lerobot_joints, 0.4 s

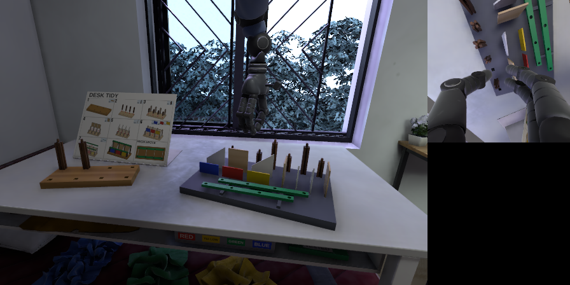R joints 108 40 -129 71 -70 22 -38, 902 -487 177, -4 -1 -100, -92 38 3, 27, tips 0 -25 177, 15 24 178, -15 24 178. Torso joints 727. Base. Camera 147 -626 367, 89 34 -31, 36 -93 1
{"j1.pos": 108.0, "j2.pos": 39.7, "j3.pos": -129.1, "j4.pos": 71.3, "j5.pos": -70.4, "j6.pos": 21.8, "j7.pos": -37.5, "grip.pos": 18, "thumb_x.pos": 0.0, "thumb_y.pos": -25.5, "thumb_z.pos": 176.7, "index_x.pos": 15.2, "index_y.pos": 23.9, "index_z.pos": 178.4, "middle_x.pos": -15.2, "middle_y.pos": 23.6, "middle_z.pos": 178.1, "t1.pos": 727.2, "forward.pos": 0.0, "left.pos": 0.0, "turn_left.pos": 0.0}

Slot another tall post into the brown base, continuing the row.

{"j1.pos": 105.1, "j2.pos": 37.2, "j3.pos": -131.4, "j4.pos": 58.5, "j5.pos": -71.6, "j6.pos": 27.0, "j7.pos": -44.9, "grip.pos": 18, "thumb_x.pos": 0.0, "thumb_y.pos": -25.5, "thumb_z.pos": 176.7, "index_x.pos": 15.2, "index_y.pos": 24.4, "index_z.pos": 178.4, "middle_x.pos": -15.2, "middle_y.pos": 23.7, "middle_z.pos": 178.0, "t1.pos": 727.2, "forward.pos": 0.0, "left.pos": 0.0, "turn_left.pos": 0.0}
